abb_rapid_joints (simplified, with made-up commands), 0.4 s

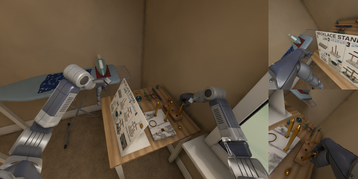R joints 43 52 -46 74 49 -75 -19, 611 -287 901, 1 0 -100, 91 40 0, 0, tips 15 37 124, 16 58 125, 7 44 63, -10 41 57, -22 41 51. L joints 43 64 -52 101 42 -98 30, 545 227 1023, 0 0 -100, -100 0 0, 96, tips 15 12 123, 21 -106 124, 4 -106 125, -13 -107 122, -28 -104 102. Torso joints 562. Base. Head 4 39. Camera 120 6 1434, 77 6 -64, 7 -100 0
T_ROB_R: MoveAbsJ [43.5,52.1,-45.9,73.8,49.2,-75.4,-19.2], v10, fine, tool0;
T_ROB_R: g_MoveTo 0.0;
T_ROB_R: Set_thumb [15.0,37.1,123.6];
T_ROB_R: Set_index [16.0,57.8,125.0];
T_ROB_R: Set_middle [6.7,44.3,63.0];
T_ROB_R: Set_ring [-9.7,41.1,56.9];
T_ROB_R: Set_little [-21.8,41.5,51.5];
T_ROB_L: MoveAbsJ [43.0,63.6,-51.9,100.5,41.9,-97.7,29.9], v10, fine, tool0;
T_ROB_L: g_MoveTo 96.0;
T_ROB_L: Set_thumb [15.1,12.0,123.1];
T_ROB_L: Set_index [21.1,-105.7,124.2];
T_ROB_L: Set_middle [4.0,-106.2,125.3];
T_ROB_L: Set_ring [-12.5,-106.9,121.5];
T_ROB_L: Set_little [-28.1,-104.4,102.2];
Set_torso [562.4];
Set_base [0.0,0.0,0.0];
Set_head [4.3,39.3];

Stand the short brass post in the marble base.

T_ROB_R: MoveAbsJ [49.9,40.2,-50.4,95.5,40.7,-82.3,-9.3], v300, fine, tool0;
T_ROB_R: Set_thumb [18.6,59.6,114.5];
T_ROB_R: Set_index [19.9,34.8,114.4];
T_ROB_R: Set_middle [6.7,44.6,62.6];
T_ROB_R: Set_ring [-10.2,41.9,56.1];
T_ROB_R: Set_little [-21.6,41.8,51.3];
T_ROB_L: MoveAbsJ [42.9,63.7,-51.9,100.3,41.9,-97.6,29.9], v10, fine, tool0;
Set_base [-0.1,-0.2,0.0];
